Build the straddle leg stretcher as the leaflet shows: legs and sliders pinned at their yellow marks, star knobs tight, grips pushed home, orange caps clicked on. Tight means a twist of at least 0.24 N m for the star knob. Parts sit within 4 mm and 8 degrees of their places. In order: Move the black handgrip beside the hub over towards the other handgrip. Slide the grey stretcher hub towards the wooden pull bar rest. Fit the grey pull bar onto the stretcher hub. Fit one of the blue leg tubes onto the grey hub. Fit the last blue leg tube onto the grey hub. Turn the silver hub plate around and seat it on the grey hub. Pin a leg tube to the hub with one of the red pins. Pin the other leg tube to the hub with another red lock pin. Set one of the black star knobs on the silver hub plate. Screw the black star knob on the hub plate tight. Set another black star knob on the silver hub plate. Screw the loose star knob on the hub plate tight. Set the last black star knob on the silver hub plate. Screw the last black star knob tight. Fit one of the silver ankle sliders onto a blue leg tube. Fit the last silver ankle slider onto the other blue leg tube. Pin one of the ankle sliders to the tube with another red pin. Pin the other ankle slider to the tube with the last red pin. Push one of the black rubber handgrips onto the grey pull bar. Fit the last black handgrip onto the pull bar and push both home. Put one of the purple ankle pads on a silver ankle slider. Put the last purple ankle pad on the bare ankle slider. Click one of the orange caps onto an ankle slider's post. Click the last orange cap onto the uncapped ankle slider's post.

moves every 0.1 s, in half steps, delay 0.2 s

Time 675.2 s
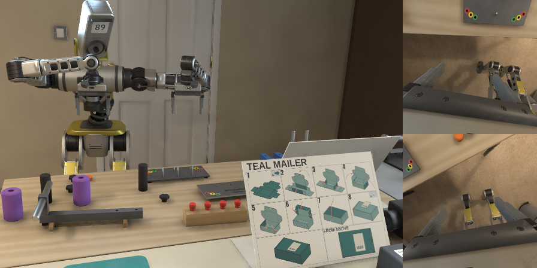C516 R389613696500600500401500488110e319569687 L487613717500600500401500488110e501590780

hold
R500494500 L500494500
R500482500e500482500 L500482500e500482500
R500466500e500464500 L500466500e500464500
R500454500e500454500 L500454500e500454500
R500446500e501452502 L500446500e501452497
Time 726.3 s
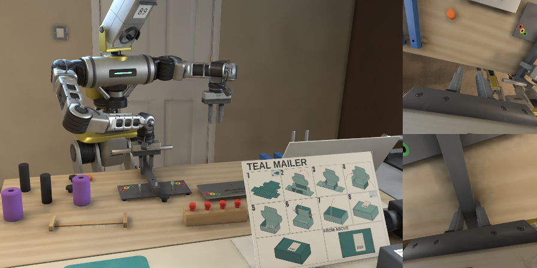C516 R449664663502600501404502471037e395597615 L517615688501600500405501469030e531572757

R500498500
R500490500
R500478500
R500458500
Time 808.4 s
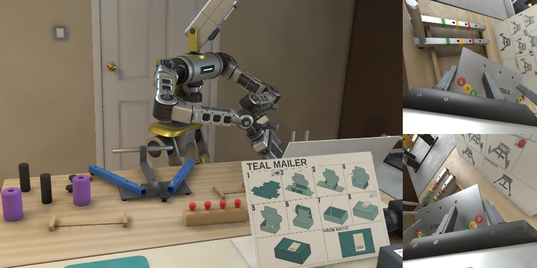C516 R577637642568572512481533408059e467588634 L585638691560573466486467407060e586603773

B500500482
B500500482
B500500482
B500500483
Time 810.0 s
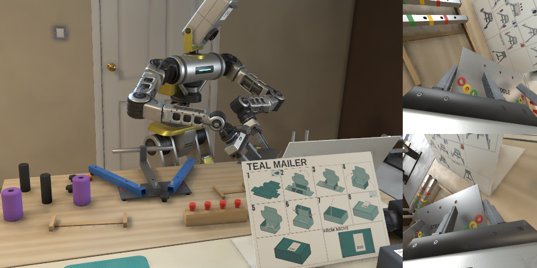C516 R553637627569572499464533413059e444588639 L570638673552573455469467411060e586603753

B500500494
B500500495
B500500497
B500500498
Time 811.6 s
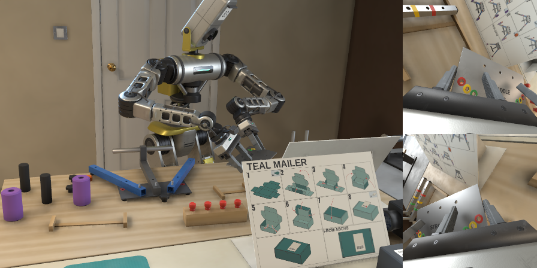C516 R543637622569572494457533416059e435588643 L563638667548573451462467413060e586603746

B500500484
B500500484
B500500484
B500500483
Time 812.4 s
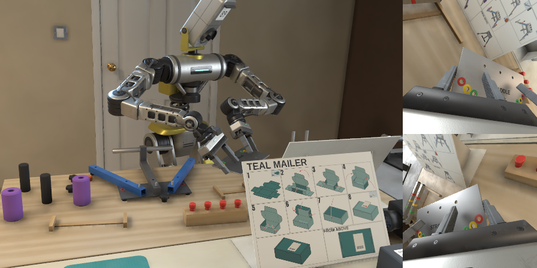C516 R529637617568572487449533420059e424588648 L554638660543573447454467418060e584603736

B500500483
B500500483
B500500484
B500500485
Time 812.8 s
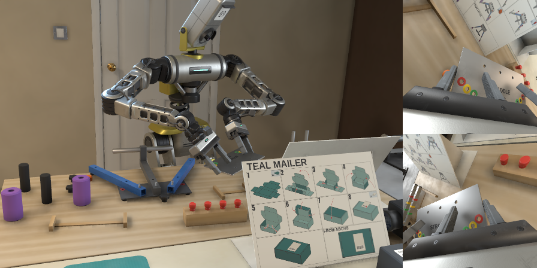C516 R522637615567572483445533423059e418588651 L549638656541573444450467420060e583603731

B500500486
B500500487
B500500488
B500500489
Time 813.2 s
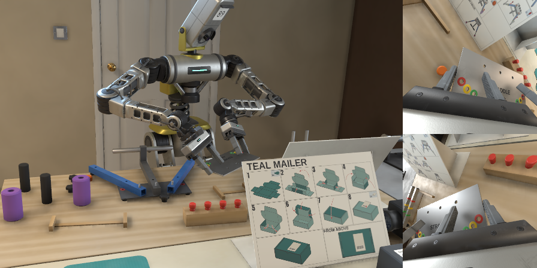C516 R515637613566572480442533426059e413588654 L544638653538573443446467422060e581603726

B500500491
B500500492
B500500494
B500500495
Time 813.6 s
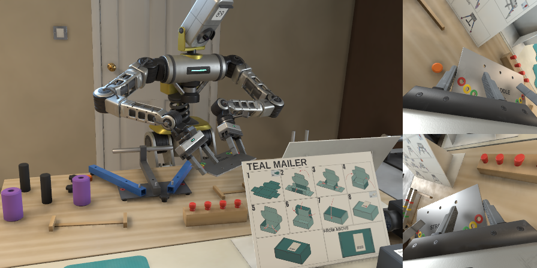C516 R511637612566572478440533427059e410588656 L541638652536573442444467424060e580603724

hold
B500500498
hold
B500500498
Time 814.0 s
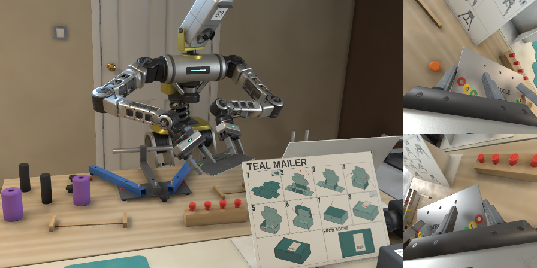C516 R509637612565572478439533428059e409588657 L539638651536573441443467425060e580603723

B500500496
B500500494
B500500492
B500500491
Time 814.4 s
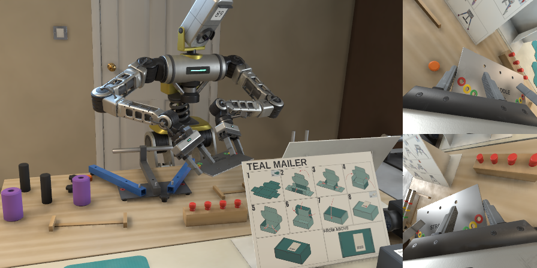C516 R508637612565572477438533429059e409588658 L539638650535573441442467425060e580603722

B500500489
B500500488
B500500487
B500500485
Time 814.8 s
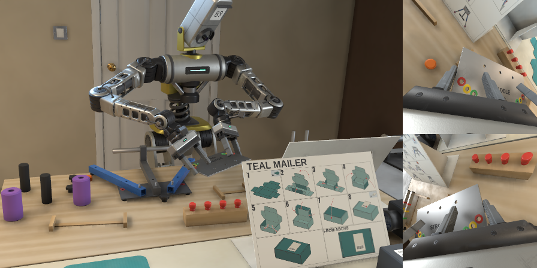C516 R503637611564572475436533431059e405588660 L535638649533573440440467427060e578603718

B500500484
B500500484
B500500483
B500500483
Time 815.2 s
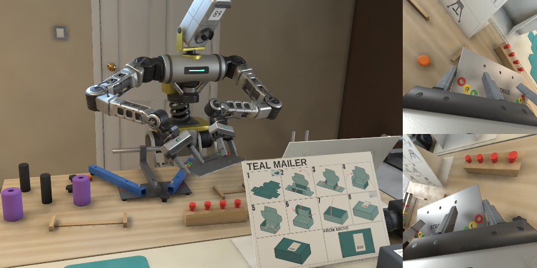C516 R497637610563572472433533433059e402588663 L531638647531573439437467429060e577603715

B500500482
B500500483
B500500483
B500500483
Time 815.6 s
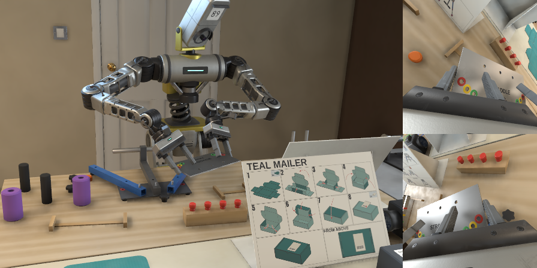C516 R489637610562572469429533437059e396588669 L524638644527573437433467433060e574603709

B500500484
B500500485
B500500486
B500500487
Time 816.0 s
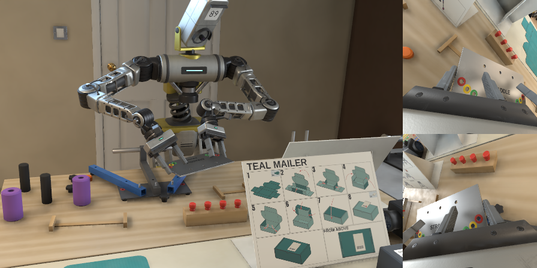C516 R482637610560572466427533440059e392588672 L519638643524573436430467436060e572603706

B500500488
B500500490
B500500492
B500500493
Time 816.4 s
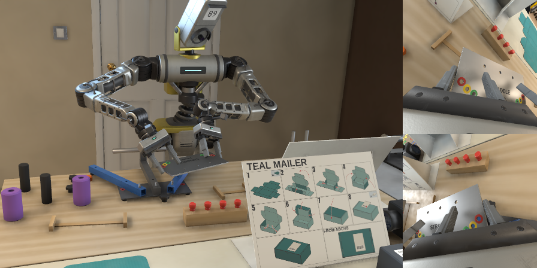C516 R476637610559572464424533443059e389588676 L514638641522573435428467439060e570603703

B500500495
B500500497
hold
hold
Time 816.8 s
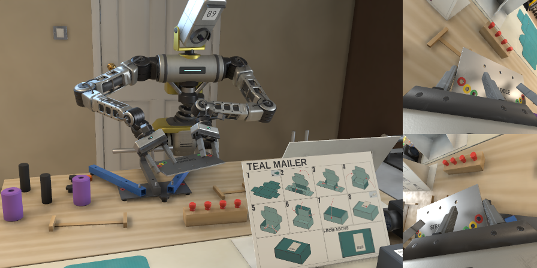C516 R473637610558572462423533445059e387588678 L512638641520573434427467441060e568603701

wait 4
R513490509 L491486495
R509480509 L489476494499504503500
R493468510501502497500 L478466490496508502500
R475466512500508496500 L462464484495512502500
